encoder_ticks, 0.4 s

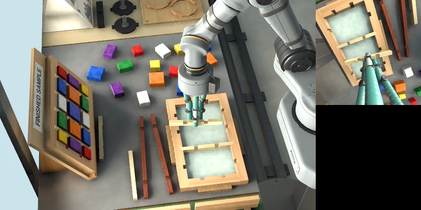R joints 74 -73 21 126 7 40 -139, 394 -106 69, 0 17 -99, 92 38 6, 19. Torso joints 762. Base. Camera 589 786 1351, -5 -60 -80, -99 12 -2
2885,1222,2282,3484,2127,2506,470,19,762,0,0,2048

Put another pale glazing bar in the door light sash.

2909,1193,2291,3524,2167,2482,373,9,762,0,0,2048
